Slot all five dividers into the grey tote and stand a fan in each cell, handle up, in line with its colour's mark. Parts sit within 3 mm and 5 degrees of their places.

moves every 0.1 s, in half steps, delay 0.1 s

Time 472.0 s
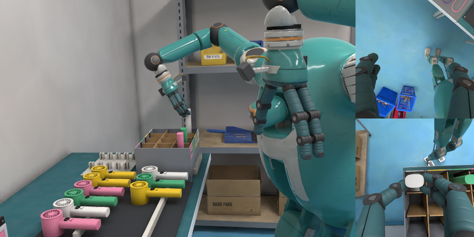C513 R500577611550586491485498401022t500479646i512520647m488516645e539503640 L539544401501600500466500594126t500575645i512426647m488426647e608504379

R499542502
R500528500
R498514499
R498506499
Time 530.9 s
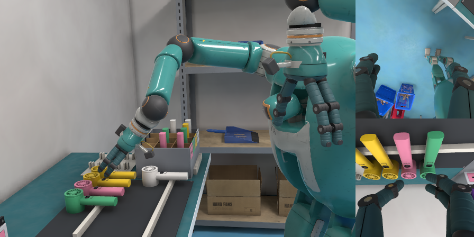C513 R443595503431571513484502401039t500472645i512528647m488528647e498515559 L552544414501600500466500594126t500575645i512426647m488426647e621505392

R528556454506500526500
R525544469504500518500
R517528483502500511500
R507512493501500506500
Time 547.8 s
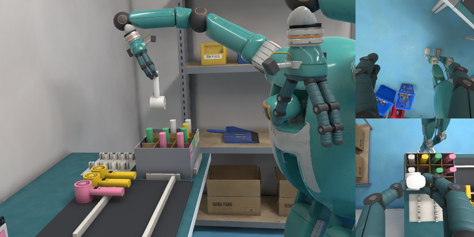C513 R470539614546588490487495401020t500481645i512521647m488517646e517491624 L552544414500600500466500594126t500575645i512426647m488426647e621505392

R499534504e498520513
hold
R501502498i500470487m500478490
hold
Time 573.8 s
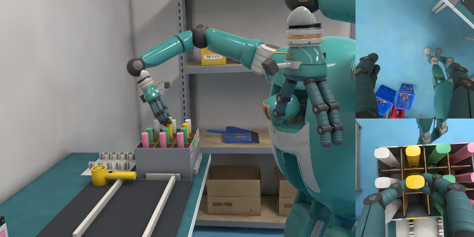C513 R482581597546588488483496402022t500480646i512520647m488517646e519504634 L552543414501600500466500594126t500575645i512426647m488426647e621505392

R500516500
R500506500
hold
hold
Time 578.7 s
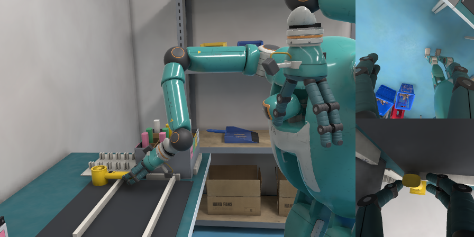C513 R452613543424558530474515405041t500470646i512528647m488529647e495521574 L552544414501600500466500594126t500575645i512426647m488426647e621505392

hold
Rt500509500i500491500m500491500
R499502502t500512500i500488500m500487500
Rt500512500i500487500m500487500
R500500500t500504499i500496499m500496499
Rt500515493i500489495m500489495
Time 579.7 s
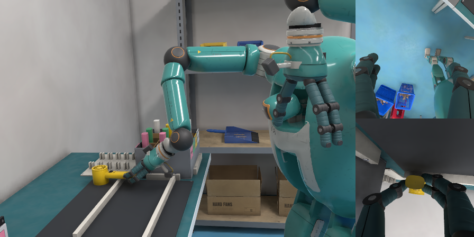C513 R452611544424558530474515405021t500481644i512519646m488520646e495519575 L552544414501600500466500594126t500575645i512426647m488426647e621505392

R500426500496500482500t500529485m500474489
R498408499494500474500
R497400500493500468500
R497396500495500466500
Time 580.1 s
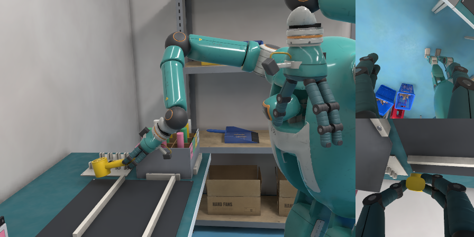C513 R452594544434570528477516404021t500481644i512519646m488520646e499502586 L552543414500600500466500594126t500575645i512426647m488426647e621505392

R499400504495500466500e529438548
R501406516495500466500e531446549
R506414529495500466500
R510426547493500465500
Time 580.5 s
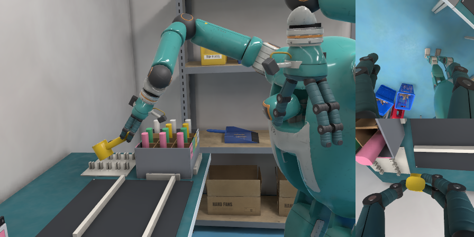C513 R453573546454585524482518403021t500481644i512519646m488520646e505491598 L552544414501600500466500594126t500575645i512426647m488426647e621505392

R513436561493500465500
R516442571495500466500
R518444574495500466500
R518446574494500464500
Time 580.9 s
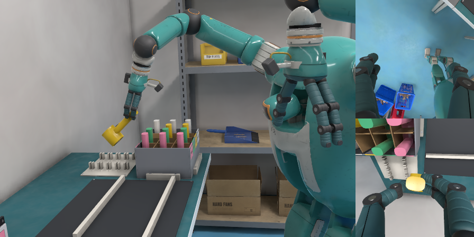C513 R457558560478596519486517402021t500481644i512519646m488520646e511489612 L552544414501600500466500594126t500575645i512426647m488426647e621505392

R518448574494500464500
R518452574495498466500
R516454573495498466500e512498521
R516460571496500465500e506500509
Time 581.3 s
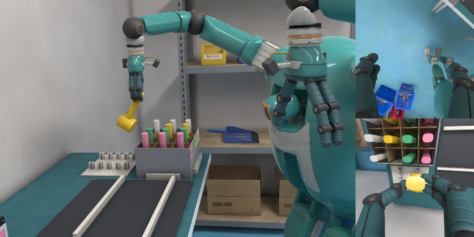C513 R460548574501599515491515402021t500481644i512519646m488520646e514490618 L552544414501600500466500594126t500575645i512426647m488426647e621505392

R516468566496500465500e500504503
R514486562495500466500
R512498558495500466500
R511510550495500466500
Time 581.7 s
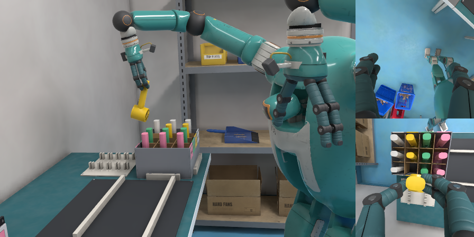C513 R465542591530595509495511401021t500481644i512519646m488520646e514492619 L552544414501600500466500594126t500575645i512426647m488426647e621505392

R509516539495500472500
R506516526497498480500e487504483
R504510515499498487500e494492481
R501502506
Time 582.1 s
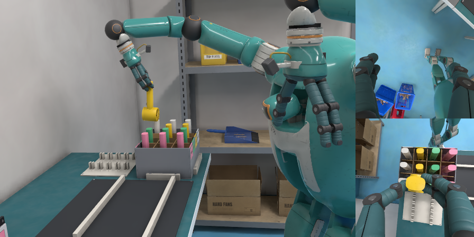C513 R467545598547588507498509400021t500481644i512519646m488520646e511494616 L552544414501600500466500594126t500575645i512426647m488426647e621505392

hold
hold
R500500500
R500502500t500526488i500479492m500476490
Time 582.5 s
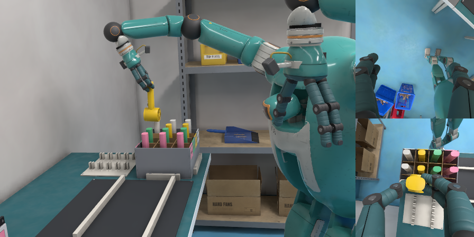C513 R467545599548587507498509400021t500481644i512519646m488520646e511494616 L552544414501600500466500594126t500575645i512426647m488426647e621505392

R500512500500498500500t500522491i500482494m500480492
R503526500500496497500t500518493i500485495m500482493
R504540501498492496500t500516494i500487496m500484494
R502550501498492496500t500515495i500488496m500485495
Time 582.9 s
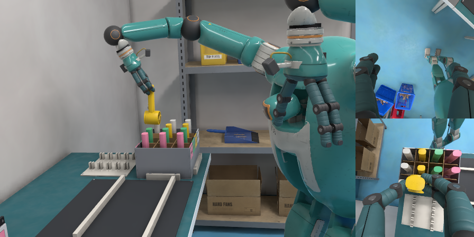C513 R467550599549586508502508400022t500480645i512519646m488520646e510496616 L552544414501600500466500594126t500575645i512426647m488426647e621505392

R502546501500494497500t500514495i500489496m500486495
R502538501t500514495i500490496
R500530500500498500500t500513495i500491497m500487495
R500522500t500513496m500488496
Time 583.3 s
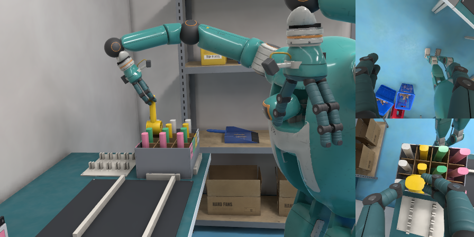C513 R468559599550586510505508400022t500480645i512519646m488520646e509499617 L552544414501600500466500594126t500575645i512426647m488426647e621505392

R500512500e500498497
Rt500512496
hold
R500500500
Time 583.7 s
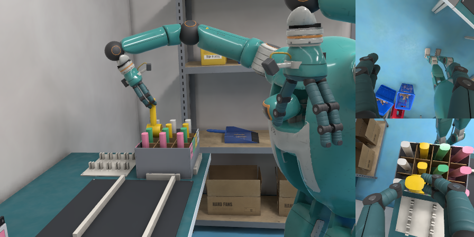C513 R468561599550586510506508400022t500479645i512519646m488520646e509499616 L552544414501600500466500594126t500575645i512426647m488426647e621505392

R500502500i500492498m500489496
R499510502496502499500
R498520503491502499500
R499524504
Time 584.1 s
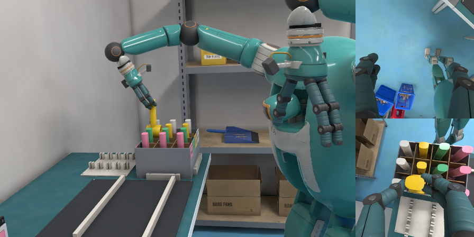C513 R467564599551586507505505400023t500479645i512519646m488520646e509501617 L552544414501600500466500594126t500575645i512426647m488426647e621505392

R502526501
R501538498
R501550498
R500556500500500503500
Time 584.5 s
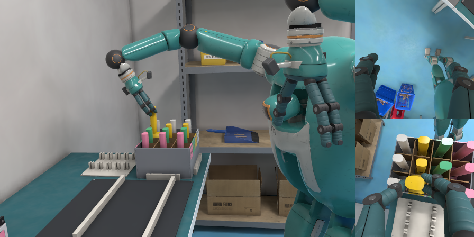C513 R468570599551586506505504400023t500479645i512519646m488520646e508503617 L552543414501600500466500594126t500575645i512426647m488426647e621505392

R500556500e492516497
R502550501e492514494
R500542500
R500530500
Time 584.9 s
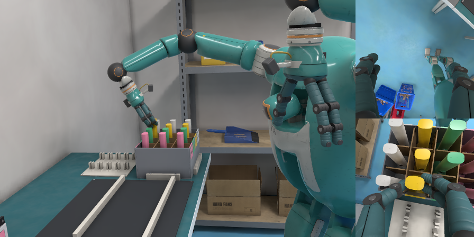C513 R468582599550586506505504400023t500479645i512519646m488520646e506507617 L552543414501600500466500594126t500575645i512426647m488426647e621505392

R500516500
R500506500
hold
hold
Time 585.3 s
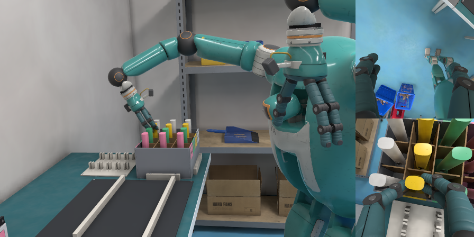C513 R467586599550586506505504400023t500479645i512519646m488520646e506509617 L552543414501600500466500594126t500575645i512426647m488426647e621505392

R500498500
R501496498501502498500
R501498498
hold
R500502500
hold
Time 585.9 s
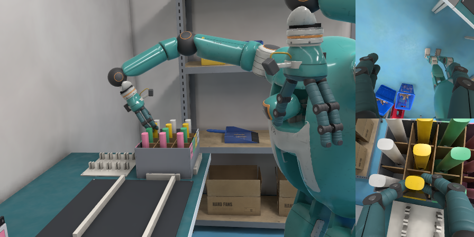C513 R468586599551586506504505400023t500479645i512519646m488520646e506509616 L552544414501600500466500594126t500575645i512426647m488426647e621505392

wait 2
R500500500t500506498i500496498m500494498
R500502500t500501500i500499500m500499500
Rt500498500i500502500m500501500
Rt500497500i500503500m500503500
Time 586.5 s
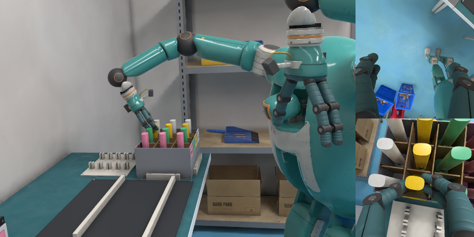C513 R468586599551586506504505400024t500478646i512520647m488521647e505510616 L552544414501600500466500594126t500575645i512426647m488426647e621505392

R500500500t500496500i500504500m500504500
Rt500494500i500507500m500506500
R500492500t500496500
R500480500i500504500m500503500
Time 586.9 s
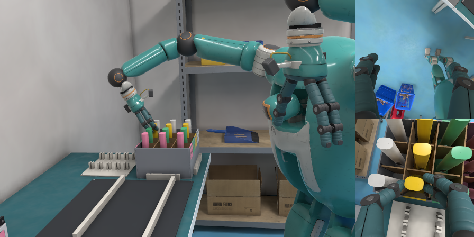C513 R468586599551586506504505400032t500474646i512523647m488524647e505510616 L552544414501600500466500594126t500575645i512426647m488426647e621505392

R500466500
R500454503
R502442524497508500500
R505440551495516504500e528476537
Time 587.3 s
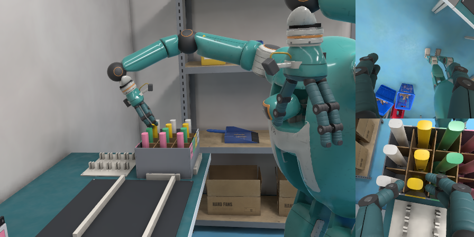C513 R468577600551586505503504400038t500472646i512527647m488527647e508506619 L552544414501600500466500594126t500575645i512426647m488426647e621505392

R507462572494520505500e537480544
R508488577493522507500
R504510552495514504500
R502524518
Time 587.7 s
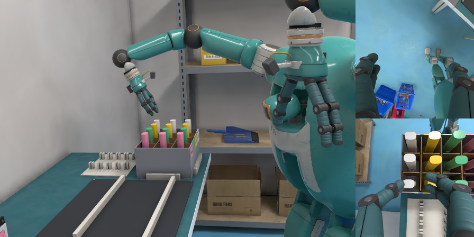C513 R469571615547588493488499401038t500472646i512527647m488527647e515504628 L552543414500600500466500594126t500575645i512426647m488426647e621505392

R499518502
R498506499502500501500
hold
hold
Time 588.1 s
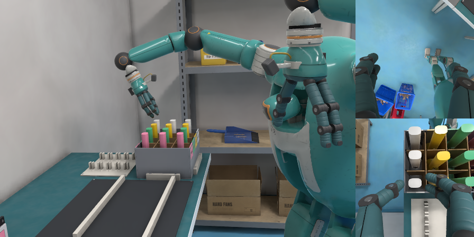C513 R469574615547588493487499401038t500472646i512527647m488527647e514505628 L552544414501600500466500594126t500575645i512426647m488426647e621505392

R501510498
R501520498
R501528498
R500532500
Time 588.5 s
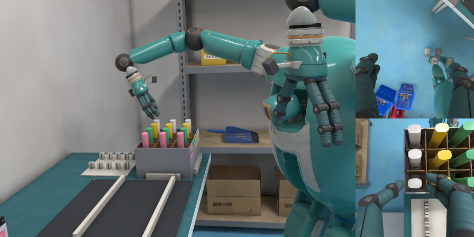C513 R469577615547588494487499401038t500472646i512527647m488527647e514506628 L552544414501600500466500594126t500575645i512426647m488426647e621505392

R500532500
R500530500
R502524501
R502520501
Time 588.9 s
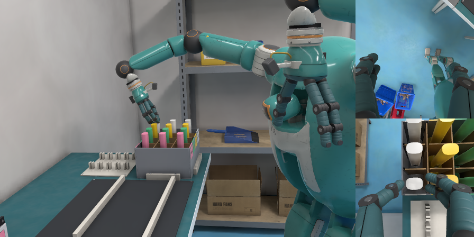C513 R469584615547588494487499401038t500472646i512527647m488527647e513509627 L552544414501600500466500594126t500575645i512426647m488426647e621505392

R500510500
hold
hold
R500500500
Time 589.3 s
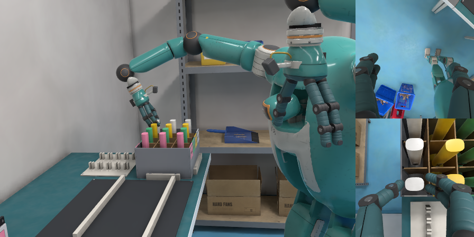C513 R469586615547588493487499401038t500472646i512527647m488527647e512510627 L552543414501600500466500594126t500575645i512426647m488426647e621505392

Rt500504500i500496500m500496500
R500502500t500512500i500488500m500488500
Rt500512500i500488500m500488500
R500502500t500506500i500495500m500495500
Rt500505497i500498498m500496498
Rt500512494i500493496m500491496
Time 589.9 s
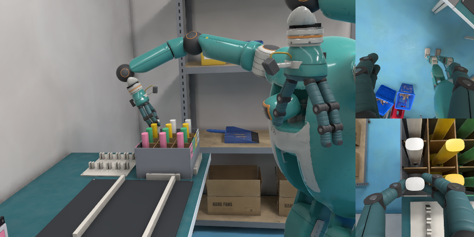C513 R469586615547588493487499401025t500478647i512520648m488521648e512510627 L552543414501600500466500594126t500575645i512426647m488426647e621505392

Rt500516492i500489495m500487494
Rm500487495
R500498500t500516494i500488497m500485496
R501490498500502500500m500485496
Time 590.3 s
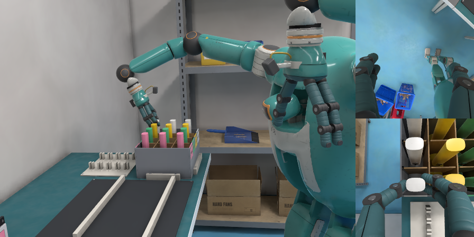C513 R469586615547588493487499401023t500480644i512519646m488521646e512510627 L552544414501600500466500594126t500575645i512426647m488426647e621505392

R502478497500504500500i500489497
R503458500500504500500m500485495
R502440501500504500500e514474505
R501428498e510468500
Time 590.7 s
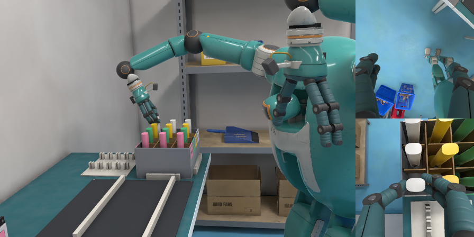C513 R469579615546588492485499401022t500480645i512519646m488521647e515506629 L552543414501600500466500594126t500575645i512426647m488426647e621505392

R500422497
R498422499
R500424500
R500442500
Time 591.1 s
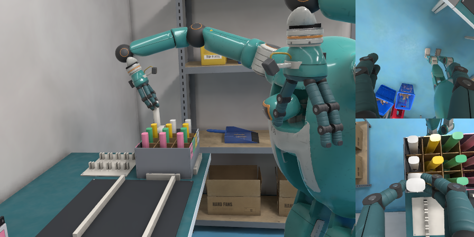C513 R469564615546588492484499401022t500480645i512519646m488521647e516502629 L552544414501600500466500594126t500575645i512426647m488426647e621505392

R500462500
R498482499
hold
R500500500
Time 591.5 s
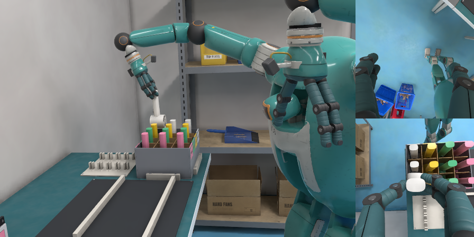C513 R469555615546588492484499401022t500480645i512519646m488521647e517499629 L552544414501600500466500594126t500575645i512426647m488426647e621505392

hold
hold
R503502502498496503500t500514495i500491497m500486495
R506506505498494506500m500487495
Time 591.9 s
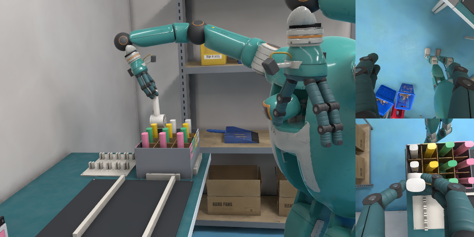C513 R470555615546589492486499401022t500480645i512519646m488521647e518499629 L552544414501600500466500594126t500575645i512426647m488426647e621505392

R506512505498496506500t500513496m500487496
R506520502498496503500i500492497m500488496
R503524502499498502500t500513496
R500522500
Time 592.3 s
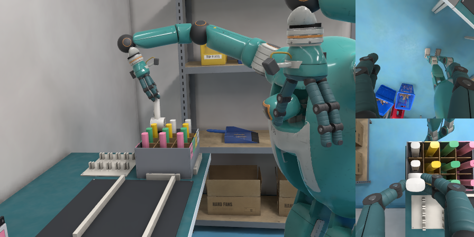C513 R471559616543590492488497401022t500480645i512518646m488521646e520500632 L552543414501600500466500594126t500575645i512426647m488426647e621505392

R500514500t500512496i500493498
Ri500494498
hold
hold
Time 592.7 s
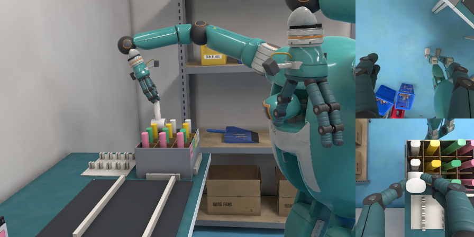C513 R470560615543590492488497401022t500480645i512518646m488521646e520500632 L552544414501600500466500594126t500575645i512426647m488426647e621505392

hold
hold
hold
hold
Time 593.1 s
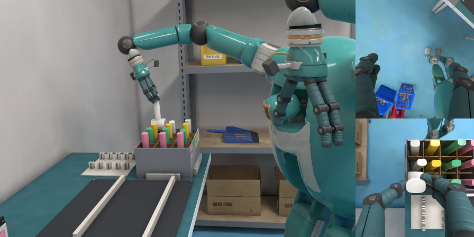C513 R470560616542590492488497401022t500480645i512518646m488521646e520500632 L552544414501600500466500594126t500575645i512426647m488426647e621505392

R503508502
R503496502500500500500
R503484500
R501472498
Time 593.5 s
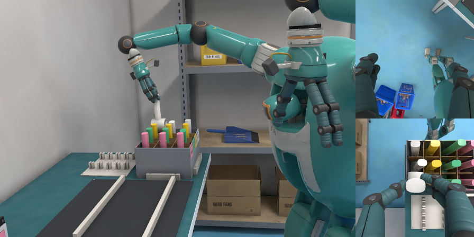C513 R471558616543590492488497401022t500480645i512518646m488521646e520500632 L552544414501600500466500594126t500575645i512426647m488426647e621505392

R501466498e501484496
R501472498
R498480499
R499492502
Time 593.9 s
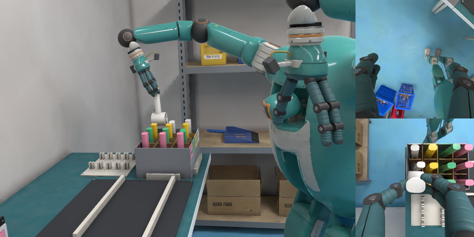C513 R471552616542590492488497401022t500480645i512518646m488521646e521498632 L552544414501600500466500594126t500575645i512426647m488426647e621505392

hold
hold
hold
hold
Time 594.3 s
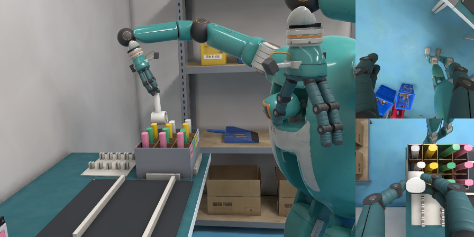C513 R471552616542590492488497401022t500480645i512518646m488521646e521498632 L552543414501600500466500594126t500575645i512426647m488426647e621505392

R498510499502498504500
R500520497504496508500
R501528498503496507500
R500532500501498506500
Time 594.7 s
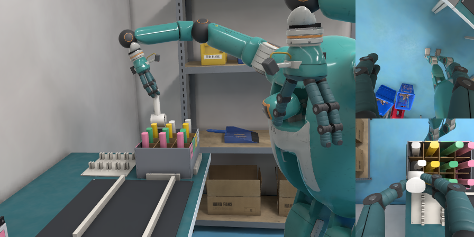C513 R471556615539592495491498400022t500480645i512518646m488521646e522498633 L552543414500600500466500594126t500575645i512426647m488426647e621505392

R500530500
R500524500502500501500
R500514500
hold
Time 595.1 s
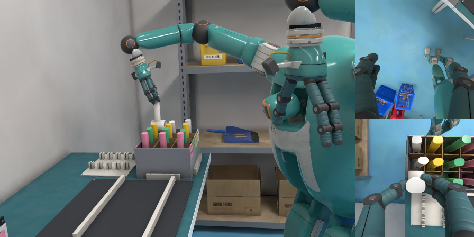C513 R471561616538593496491499400022t500480645i512518646m488521646e522500634 L552543414501600500466500594126t500575645i512426647m488426647e621505392

hold
R500510500
R500520500
R500524500
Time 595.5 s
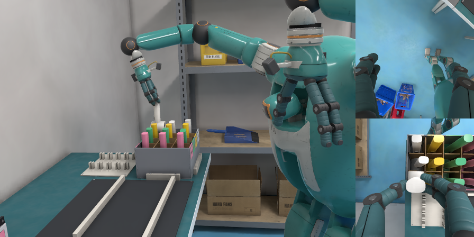C513 R471563616538593496491499400022t500480645i512518646m488521646e522500634 L552543414501600500466500594126t500575645i512426647m488426647e621505392

R500524500499500502500i500495499
R500536500
R500548500500500503500
R500554500e491510499
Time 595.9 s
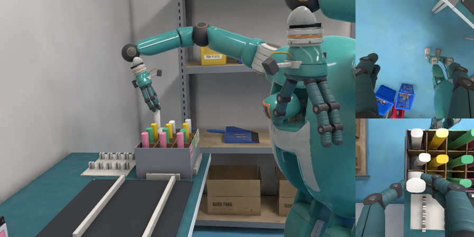C513 R471570616537593495491499400022t500480645i512518646m488521646e522502635 L552543414501600500466500594126t500575645i512426647m488426647e621505392

R502554501e494504495
R501550498e489512495
R500542500e494512498
R502532501
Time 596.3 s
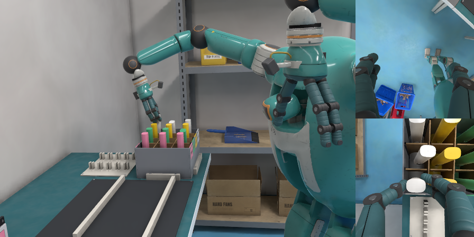C513 R471583615536593495491499400022t500480645i512519646m488521646e519505634 L552543414500600500466500594126t500575645i512426647m488426647e621505392

R500518500
R500508500
hold
hold
